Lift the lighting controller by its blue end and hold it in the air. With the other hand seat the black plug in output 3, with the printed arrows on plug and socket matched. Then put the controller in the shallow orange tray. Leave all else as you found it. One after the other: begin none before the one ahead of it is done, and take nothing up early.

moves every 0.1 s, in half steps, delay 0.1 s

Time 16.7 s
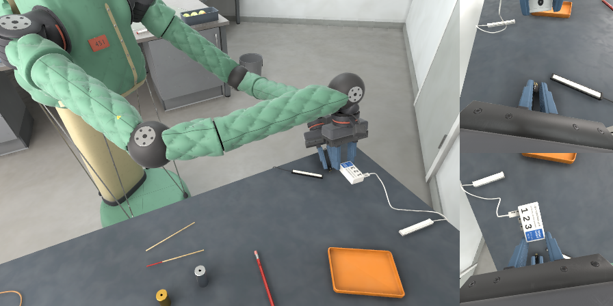C541 R570644400508597475405500470034e441605390 L569666421515563423403522499014e496654570

hold
hold
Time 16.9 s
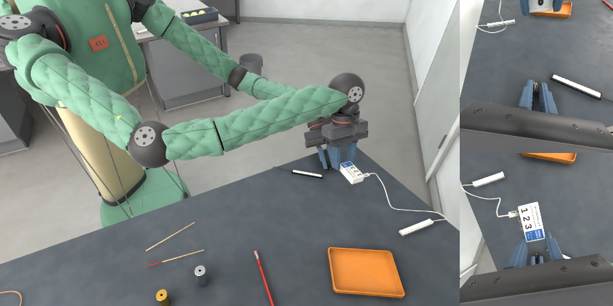C541 R570644400508597475405500470034e441605390 L569666421515563423403522499014e496654570

hold
L498496501501500502500
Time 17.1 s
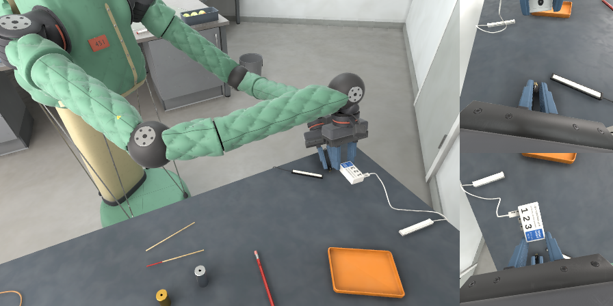C541 R570644400508597475405500470034e441605390 L569666421515563423403522499014e496654570

L498498501499500503497
hold
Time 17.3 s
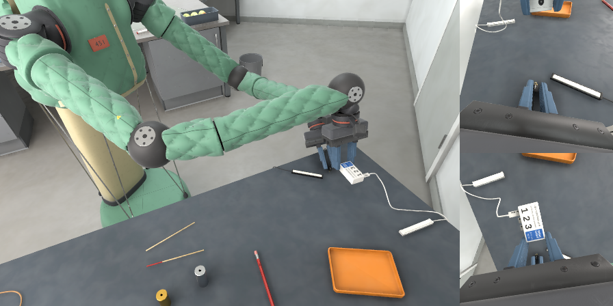C541 R570644400508597475405500470034e441605390 L569666421515563424402521499014e496654570

L497498499501500502497
hold
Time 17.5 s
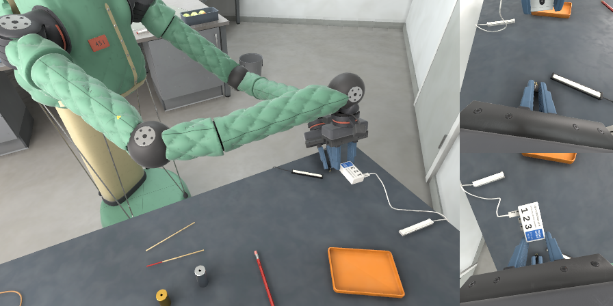C541 R570644400508597475405500470034e441605390 L569667421514563423402521499010e496654570

hold
L499498498499500507500
